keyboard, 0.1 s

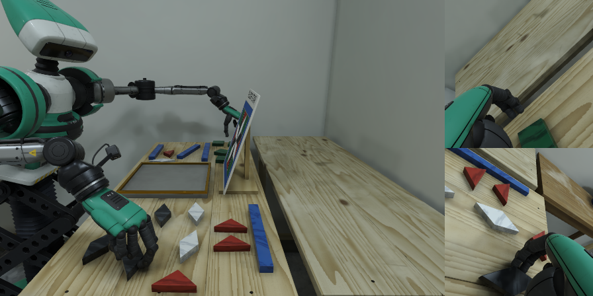R -167 337 450, -1 100 0, 96 1 -29, 35, tips 15 21 124, 24 71 125, 7 71 125, -10 41 65, -21 40 59. L 61 299 1288, 0 100 -1, -99 0 15, 60, tips 15 -9 124, 24 -84 125, 6 -84 125, -10 -40 66, -21 -39 59. Base. Camera 1155, 0 27 96, 100 0 0

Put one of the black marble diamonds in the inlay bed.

R> x16 thumb 0 1 0 ring 0 0 -1
